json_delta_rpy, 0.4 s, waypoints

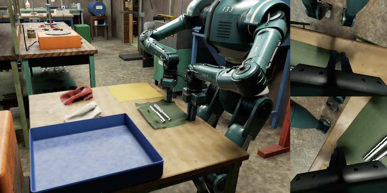R 271 -114 13, 0 0 -100, 70 71 0, 2. L 271 91 13, 1 0 -100, 1 100 0, 16. Base. Camera 873 958 518, -37 -85 -37, -92 40 2

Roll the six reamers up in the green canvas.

{"right": {"position": {"x": -0.6, "y": -0.8, "z": -3.0}, "rotation": {"roll": -0.2, "pitch": 0.2, "yaw": 0.0}, "grip": 0.04}, "left": {"position": {"x": -0.3, "y": 1.4, "z": -3.0}, "rotation": {"roll": 0.0, "pitch": -0.1, "yaw": -0.1}, "grip": 0.10}, "base": {"forward": -0.2, "left": 0.1, "turn_left": 0.0}}
